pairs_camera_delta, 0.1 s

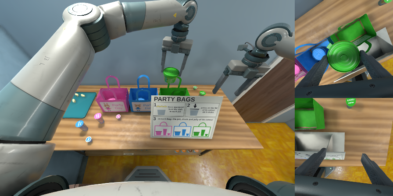R 417 -32 521, 0 66 75, 99 11 -10, 101. L 136 -150 558, 0 67 75, 93 28 -25, 91. Base. Head 0 49. Camera 662, 0 -66 -75

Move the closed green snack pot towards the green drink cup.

R: position x=+0 y=+0 z=+0 | L: position x=+33 y=+6 z=+19 rotation rx=+1.0 ry=+1.6 rz=+1.4 grip=-7 | base forward=+0 left=+0 turn_left=+0.0
